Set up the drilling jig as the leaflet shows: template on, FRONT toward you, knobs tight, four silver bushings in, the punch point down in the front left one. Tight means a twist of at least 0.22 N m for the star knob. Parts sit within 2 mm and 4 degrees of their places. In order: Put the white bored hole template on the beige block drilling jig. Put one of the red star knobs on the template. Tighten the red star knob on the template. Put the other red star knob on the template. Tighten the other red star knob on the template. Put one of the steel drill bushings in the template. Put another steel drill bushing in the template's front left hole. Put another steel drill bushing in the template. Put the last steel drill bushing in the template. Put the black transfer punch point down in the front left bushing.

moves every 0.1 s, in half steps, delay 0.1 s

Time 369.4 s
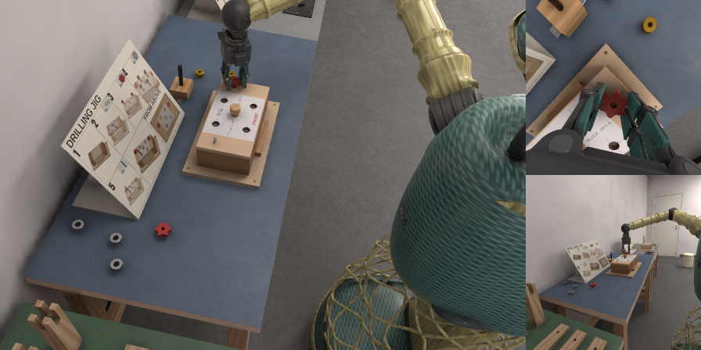C552 R500747533500600499598500522037e608663577

R500500500500602500500e499488496
R500500500500600500500
R500500500500600500500e499488496
R500500500500594500500
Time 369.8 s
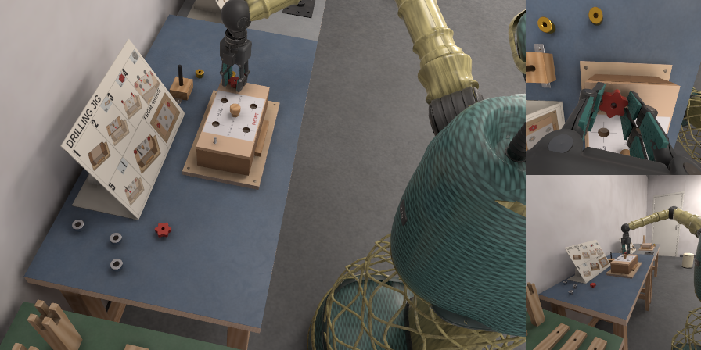C552 R499747533500600499586499448037e608660575

R500500500500558500500
R500500500500520500500
R500500500500504500500
hold
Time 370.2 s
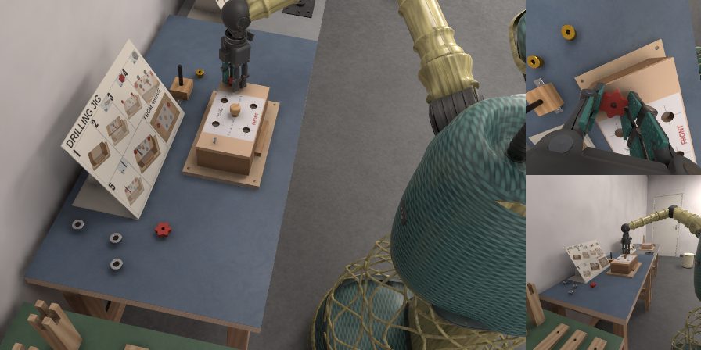C552 R499747533500600499562499422037e608658575

hold
R500500500500500500516
hold
hold
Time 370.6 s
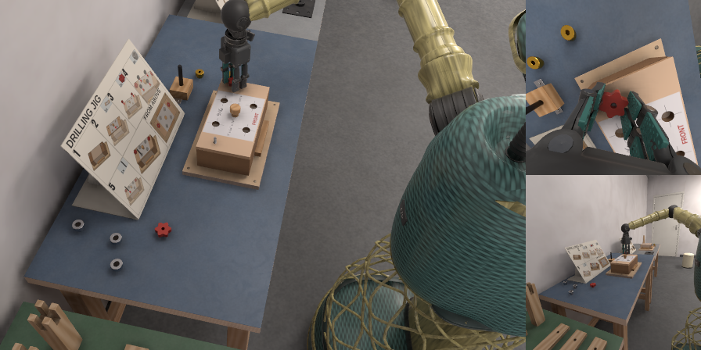C552 R499747533500600499562499421044e608658575

R500498498
R501498496500492500500e500506502
R500498498500454500500e503516507
R502500498500416500500
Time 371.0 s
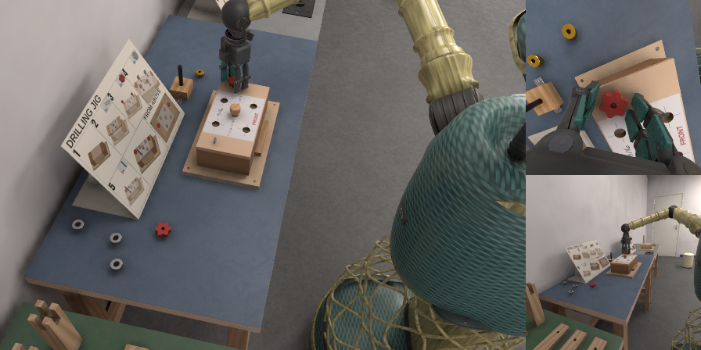C552 R499747533500600499567499426054e608658575

R502500500500400500500
R500498498500398500500e499514504
R500498498500400500500
R500500498500400500500e499514504
